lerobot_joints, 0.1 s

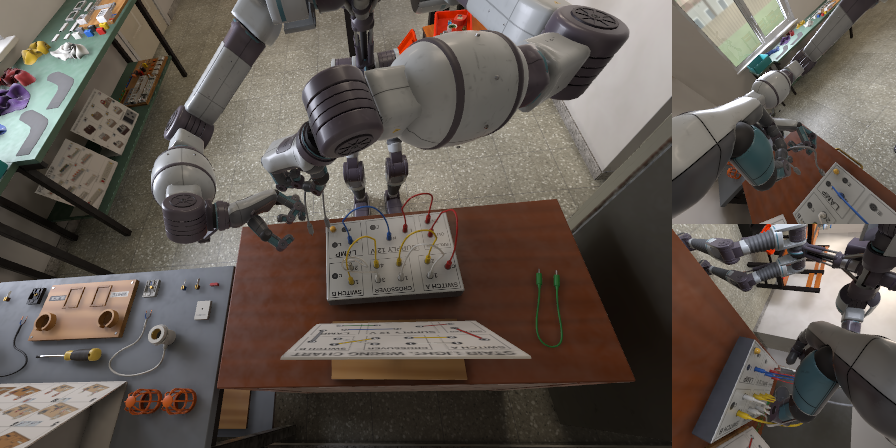R joints 64 50 -30 96 122 -90 -143, 669 -207 160, 38 76 -52, -91 42 -5, 27, tips 24 25 133, 25 91 135, 8 54 93. L joints 115 18 -75 86 113 -77 -42, 671 -156 317, 1 -1 -100, 34 94 -1, 0, tips 24 -50 134, 28 -65 136, 9 -56 79. Torso joints 462. Base. Camera 1030 -27 799, -49 -12 -86, 3 99 -16
{"right_j1.pos": 63.6, "right_j2.pos": 49.7, "right_j3.pos": -29.7, "right_j4.pos": 96.1, "right_j5.pos": 122.3, "right_j6.pos": -89.7, "right_j7.pos": -142.5, "right_grip.pos": 23, "right_thumb_x.pos": 24.1, "right_thumb_y.pos": 25.1, "right_thumb_z.pos": 133.4, "right_index_x.pos": 25.0, "right_index_y.pos": 90.9, "right_index_z.pos": 135.1, "right_middle_x.pos": 8.3, "right_middle_y.pos": 54.2, "right_middle_z.pos": 92.9, "left_j1.pos": 114.8, "left_j2.pos": 18.0, "left_j3.pos": -74.8, "left_j4.pos": 85.6, "left_j5.pos": 113.3, "left_j6.pos": -76.8, "left_j7.pos": -42.2, "left_grip.pos": 0, "left_thumb_x.pos": 23.9, "left_thumb_y.pos": -50.3, "left_thumb_z.pos": 134.1, "left_index_x.pos": 27.7, "left_index_y.pos": -65.0, "left_index_z.pos": 136.1, "left_middle_x.pos": 8.9, "left_middle_y.pos": -56.1, "left_middle_z.pos": 78.7, "t1.pos": 462.3, "forward.pos": 0.0, "left.pos": 0.0, "turn_left.pos": 0.0}

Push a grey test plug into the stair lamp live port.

{"right_j1.pos": 65.5, "right_j2.pos": 48.2, "right_j3.pos": -30.6, "right_j4.pos": 93.7, "right_j5.pos": 122.4, "right_j6.pos": -93.3, "right_j7.pos": -144.6, "right_grip.pos": 23, "right_thumb_x.pos": 24.1, "right_thumb_y.pos": 24.9, "right_thumb_z.pos": 133.4, "right_index_x.pos": 25.0, "right_index_y.pos": 91.1, "right_index_z.pos": 135.2, "right_middle_x.pos": 8.3, "right_middle_y.pos": 54.3, "right_middle_z.pos": 92.5, "left_j1.pos": 114.8, "left_j2.pos": 18.0, "left_j3.pos": -74.8, "left_j4.pos": 85.5, "left_j5.pos": 113.3, "left_j6.pos": -76.8, "left_j7.pos": -42.4, "left_grip.pos": 0, "left_thumb_x.pos": 26.8, "left_thumb_y.pos": -67.2, "left_thumb_z.pos": 123.2, "left_index_x.pos": 31.6, "left_index_y.pos": -49.0, "left_index_z.pos": 125.2, "left_middle_x.pos": 8.9, "left_middle_y.pos": -56.2, "left_middle_z.pos": 78.7, "t1.pos": 462.3, "forward.pos": 0.0, "left.pos": 0.0, "turn_left.pos": 0.0}
